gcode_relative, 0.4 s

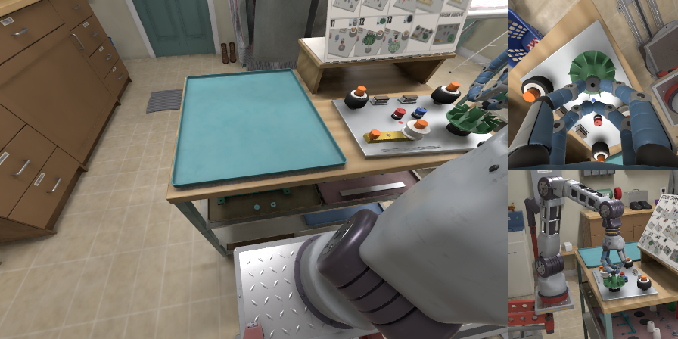R 585 -389 100, -1 1 -100, -82 58 1, 18, tips 18 -17 146, 18 17 147, -18 5 142, -18 -6 142. Base. Camera 318 179 317, 57 -9 -81, -16 -99 0

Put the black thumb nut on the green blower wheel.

G91 G1 X1.3 Y-1.0 Z-0.3 A0.1 B0.1 C-3.8 S3.2
M100 (thumb) -0.1 -7.8 4.3
M100 (index) 1.0 12.4 7.1
M100 (middle) 0.0 5.2 3.5
M100 (ring) 0.0 -5.6 3.2
